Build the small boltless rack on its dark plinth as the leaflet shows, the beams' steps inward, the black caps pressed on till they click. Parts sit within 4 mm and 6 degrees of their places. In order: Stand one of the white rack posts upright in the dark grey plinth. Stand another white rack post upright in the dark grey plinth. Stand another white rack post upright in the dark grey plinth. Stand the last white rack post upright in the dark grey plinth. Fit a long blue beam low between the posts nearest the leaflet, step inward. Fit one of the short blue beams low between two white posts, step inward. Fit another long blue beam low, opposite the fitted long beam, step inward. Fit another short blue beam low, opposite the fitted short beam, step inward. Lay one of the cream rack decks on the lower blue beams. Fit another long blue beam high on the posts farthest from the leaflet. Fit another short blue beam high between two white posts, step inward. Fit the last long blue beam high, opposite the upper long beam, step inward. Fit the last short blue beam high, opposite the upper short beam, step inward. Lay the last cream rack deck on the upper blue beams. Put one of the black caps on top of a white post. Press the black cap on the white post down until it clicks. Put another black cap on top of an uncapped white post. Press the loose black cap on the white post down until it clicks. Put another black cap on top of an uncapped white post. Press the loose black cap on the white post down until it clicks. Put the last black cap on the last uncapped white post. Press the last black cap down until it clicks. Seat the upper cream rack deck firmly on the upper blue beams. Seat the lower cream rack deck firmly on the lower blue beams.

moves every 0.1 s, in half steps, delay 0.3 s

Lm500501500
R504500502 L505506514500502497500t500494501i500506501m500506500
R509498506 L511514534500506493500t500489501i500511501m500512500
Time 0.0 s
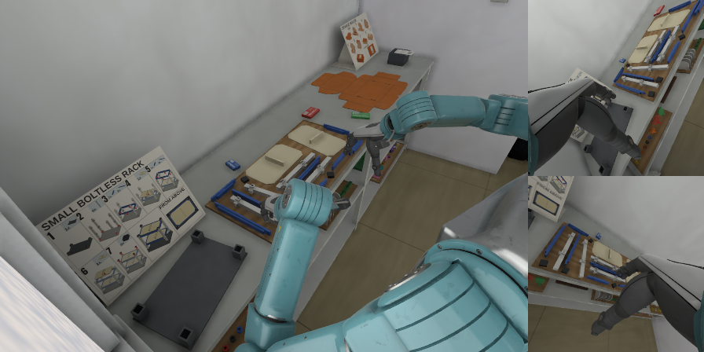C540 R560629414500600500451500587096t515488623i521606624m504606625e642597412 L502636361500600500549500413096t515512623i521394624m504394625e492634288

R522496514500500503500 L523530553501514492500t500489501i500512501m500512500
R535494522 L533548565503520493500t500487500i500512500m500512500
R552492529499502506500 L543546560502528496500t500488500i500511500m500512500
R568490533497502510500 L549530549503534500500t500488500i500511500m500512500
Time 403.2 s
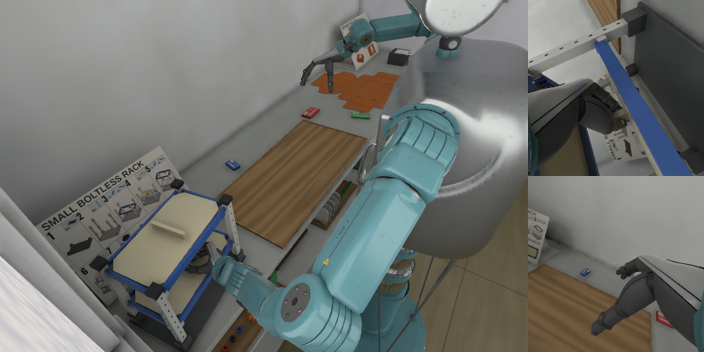C540 R542617513474592469421498561096t515488623i521606624m504606625e647574524 L437673367407538503497500400008t515465624i521442626m504440626e512605297

Lt500513499i500489500m500490500
Lt500517499i499489500m500486500
Lt500508500i500496500m500493500
Lt500497501i500502500m500502500
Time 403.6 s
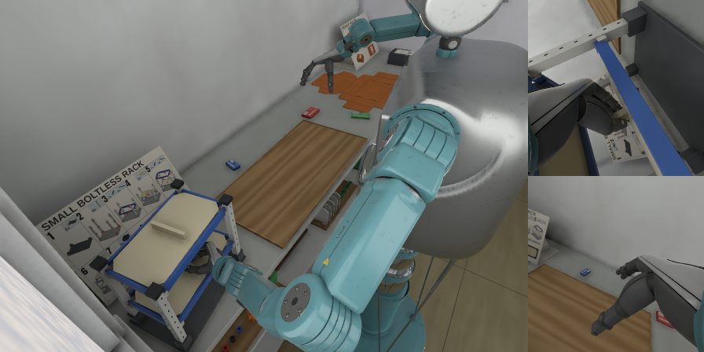C540 R542617513474592469421498561096t515488623i521606624m504606625e647574524 L437673366407538503497500400023t516472624i521435626m504434626e512605297

Lt500492501m500506500
Lm500506500
Lt500495500
hold
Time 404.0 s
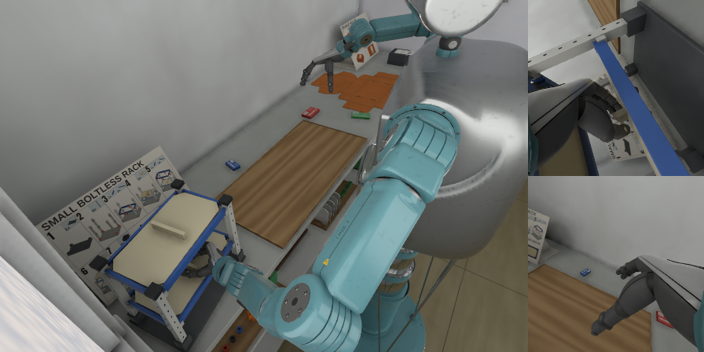C540 R542617513474592469421498561096t515488623i521606624m504606625e647574524 L437673366407538502498500400026t515474625i521434626m504432626e512605297

hold
hold
L522494489
L545488478
L563482468
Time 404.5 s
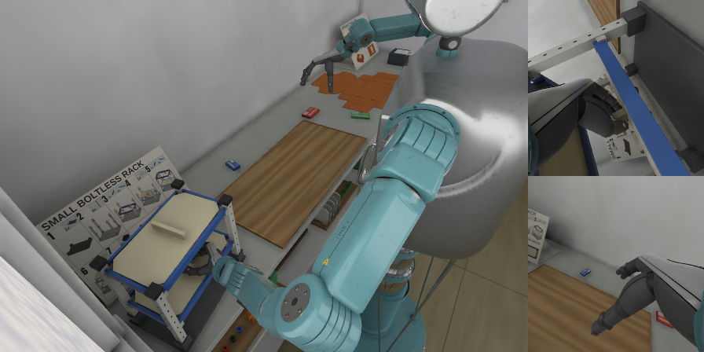C540 R542617513474592469421498561096t515488623i521606624m504606625e647574524 L437673366407538502498500400020t516470625i521435626m504435626e512605297

L573478465498498501500
L583476468499498506500
L588474475501500512500
L593468486503500518500
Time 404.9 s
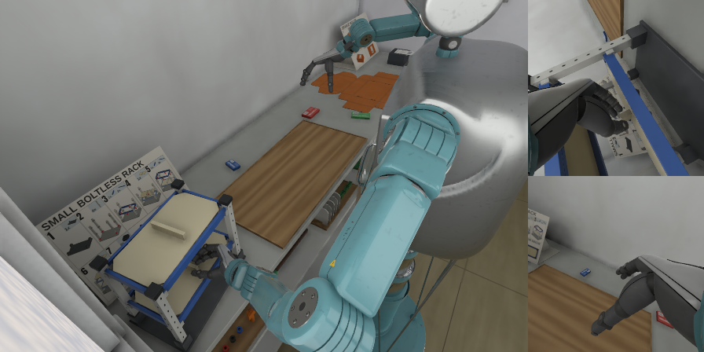C540 R542617513474592469421498561096t515488623i521606624m504606625e647574524 L449669361407538502498500400020t516470625i521435626m504435626e515597291

L599464494504500519500
L600462500503500518500
L602462502503500518500
L600462503503500518500
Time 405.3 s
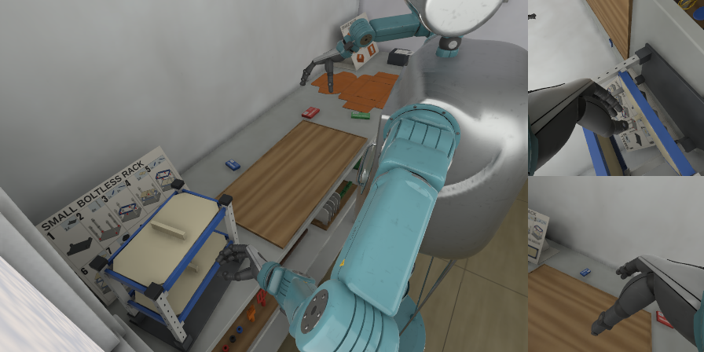C540 R542617513474592469421498561096t515488623i521606624m504606625e647574524 L468663357404528502499501400020t516470625i521435626m504435626e519591287

L597462502503500518500
L587466502503500518500
L574472501503500518500
L554480501503500515500
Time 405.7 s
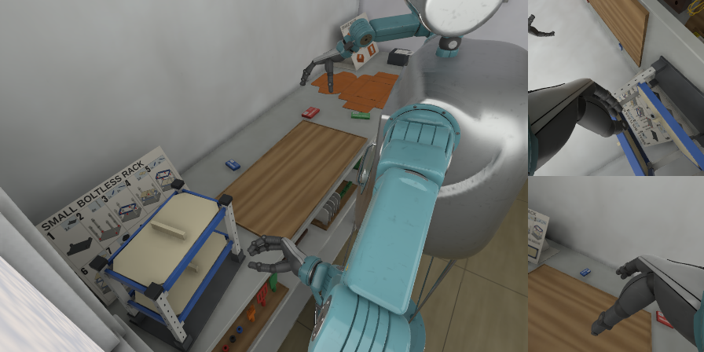C540 R542617513474592469421498561096t515488623i521606624m504606625e647574524 L489654357401516502498503400020t516470625i521435626m504435626e522592285

L536488502501500512500
L518494502500500507500
L510498500
hold
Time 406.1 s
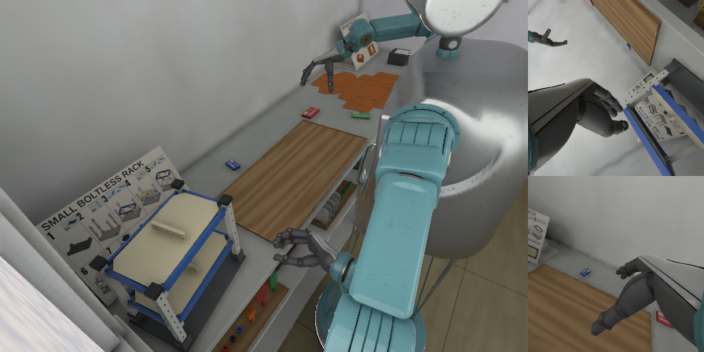C540 R542617513474592469421498561096t515488623i521606624m504606625e647574524 L501649358400506502498504400020t516470625i521435626m504435626e525596285

L502500499501500502500
hold
hold
hold
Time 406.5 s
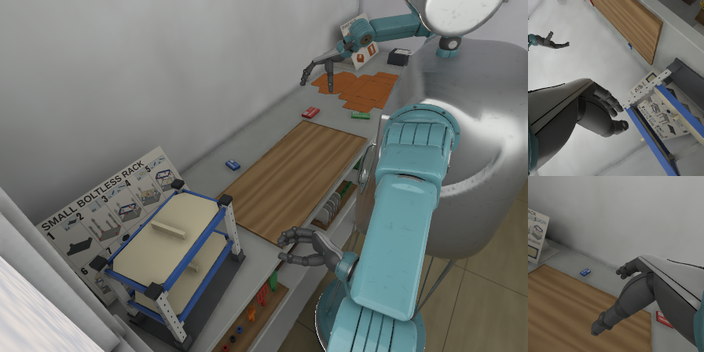C540 R542617513474592469421498561096t515488623i521606624m504606625e647574524 L503648357400504502498504400020t516470625i521435626m504435626e525597285

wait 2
Lt500506500i500496500m500496500
Lt500511500i500491500m500490500
Lt500516500i500486500m500485500
Lt500518500i500483500m500483500
Lt500516500i500485500m500485500
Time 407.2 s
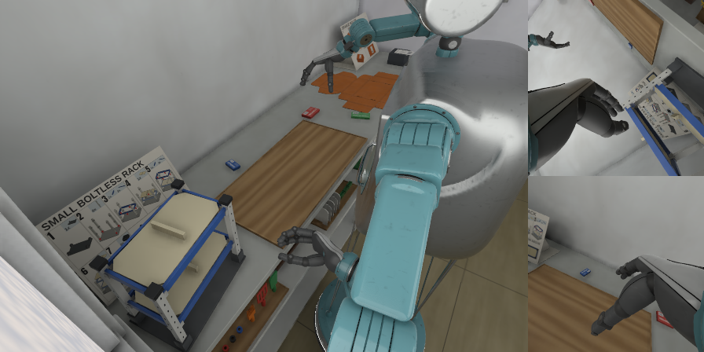C540 R542617513474592469421498561096t515488623i521606624m504606625e647574524 L503649357400504502498505400027t515474625i521432626m504432626e525597285

Li500490499
hold
hold
hold
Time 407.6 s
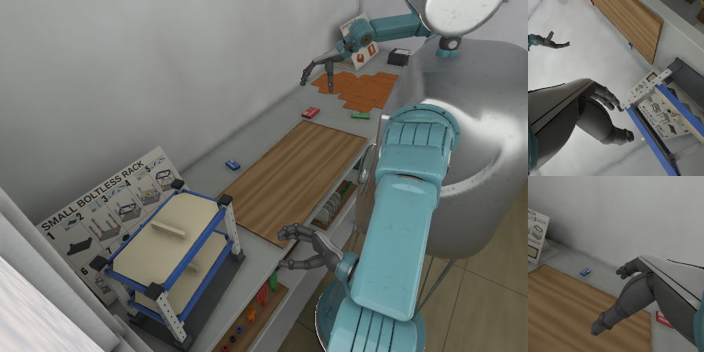C540 R542617513474592469421498561096t515488623i521606624m504606625e647574524 L503649357400504502498505400064t515493625i521413626m504413626e525597285

hold
hold
hold
hold
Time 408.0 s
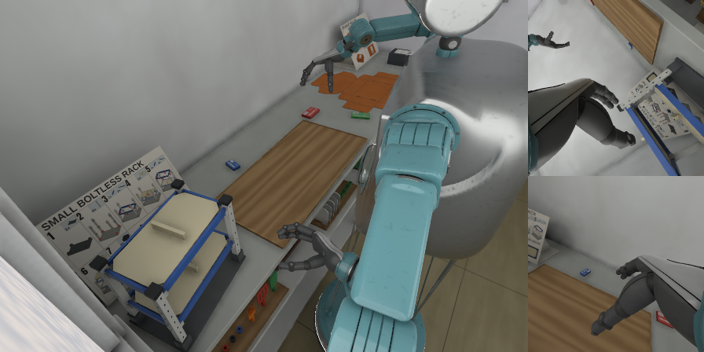C540 R542617513474592469421498561096t515488623i521606624m504606625e647574524 L503649357400504502498505400068t515495625i521412625m504412626e525597285

hold
hold
hold
hold
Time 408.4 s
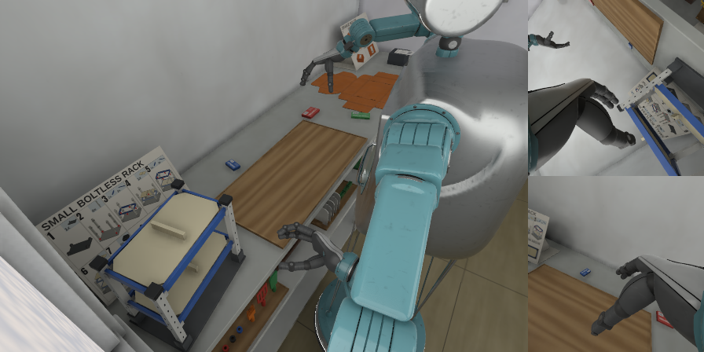C540 R542617513474592469421498561096t515488623i521606624m504606625e647574524 L503649357400504502498505400068t515495625i521412625m504412626e525597285

done
